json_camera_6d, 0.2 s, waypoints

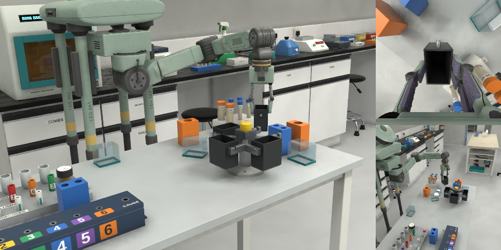R 259 -61 1489, 4 96 29, -98 -1 18, 47. Base. Camera 1302, -4 -96 -29
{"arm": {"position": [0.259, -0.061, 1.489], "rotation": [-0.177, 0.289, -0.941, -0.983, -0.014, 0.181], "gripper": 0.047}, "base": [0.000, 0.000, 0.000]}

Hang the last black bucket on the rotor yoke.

{"arm": {"position": [0.254, -0.094, 1.441], "rotation": [-0.012, 0.296, -0.955, -0.999, 0.034, 0.023], "gripper": 0.035}, "base": [0.000, 0.000, 0.000]}
